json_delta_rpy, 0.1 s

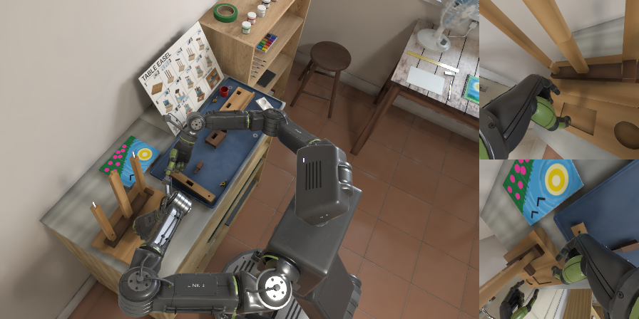R 550 -26 97, -20 96 -20, 32 -13 -94, 5, tips 16 33 123, 16 62 124, 6 44 74, -10 40 66, -21 40 59. L 473 184 94, 1 -2 -100, -70 -71 1, 36, tips 15 -12 124, 15 -81 125, 6 -44 74, -10 -40 66, -21 -39 60. Base. Camera 84 483 1276, 19 -51 -84, -87 -49 10

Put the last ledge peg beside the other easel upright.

{"right": {"position": {"x": -2.9, "y": -8.7, "z": -1.7}, "rotation": {"roll": -1.5, "pitch": -3.3, "yaw": 1.7}, "grip": 0.12}}
